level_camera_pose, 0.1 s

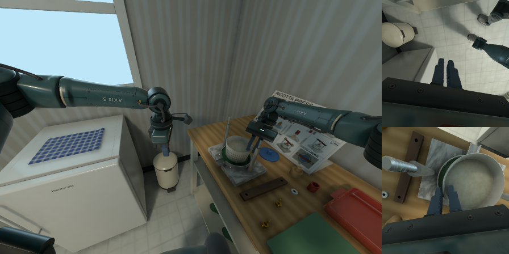R 274 410 421, -25 95 -16, -80 -12 58, 14. L -93 350 345, 0 100 1, -1 1 -100, 8. Base. Head 10 34. Camera 1393, 0 57 83, 100 0 0
R569602355475595484420488558014 L477587336500600501499501400008 B500500500 E500500

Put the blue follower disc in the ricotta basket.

R569600355 L477587336500600501499501400009
